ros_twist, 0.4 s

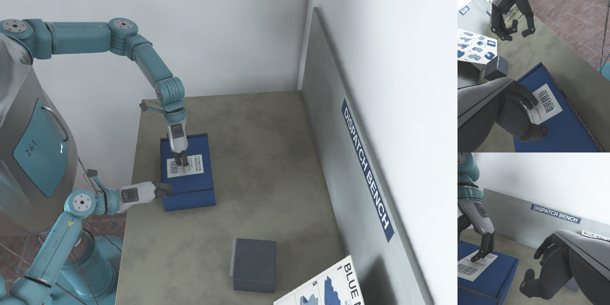R 421 -65 160, 39 48 -79, 91 -5 42, 14, tips 17 26 106, 17 68 108, 7 44 74. L 450 118 109, -6 23 -97, -27 93 24, 44, tips 15 -17 124, 21 -76 125, 4 -76 125. Base. Camera 634 -677 1046, -2 65 -76, 100 -1 -3

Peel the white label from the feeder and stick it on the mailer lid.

right_twist: {linear: {x: 0.000, y: 0.000, z: 0.000}, angular: {x: 0.00, y: 0.00, z: 0.00}}
right_gripper: {position: 0.014}
right_thumb: {thumb_x: 0.000, thumb_y: 0.000, thumb_z: 0.000}
right_index: {index_x: 0.000, index_y: 0.000, index_z: 0.000}
right_middle: {middle_x: 0.000, middle_y: 0.000, middle_z: 0.000}
left_twist: {linear: {x: -0.018, y: 0.000, z: -0.041}, angular: {x: 0.00, y: 0.00, z: 0.00}}
left_gripper: {position: 0.044}
left_thumb: {thumb_x: 0.000, thumb_y: 0.000, thumb_z: 0.000}
left_index: {index_x: 0.000, index_y: 0.000, index_z: 0.000}
left_middle: {middle_x: 0.000, middle_y: 0.000, middle_z: 0.000}
cmd_vel: {linear: {x: 0.000, y: 0.000}, angular: {z: 0.000}}
